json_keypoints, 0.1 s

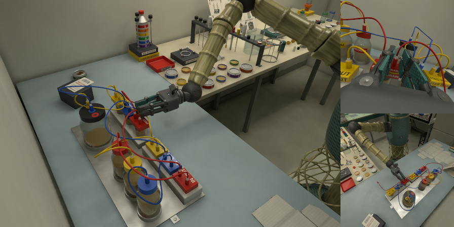R 940 -154 142, 92 40 1, 40 -92 2, 20. Camera 929 621 737, -10 -77 -63, -99 12 1
{"arm": {"points": [829.8, -202.0, 140.7, 931.7, -135.4, 141.2, 947.8, -172.4, 142.1]}}

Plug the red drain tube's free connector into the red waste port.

{"arm": {"points": [803.4, -199.4, 154.2, 911.5, -144.0, 147.7, 923.8, -182.3, 150.8]}}
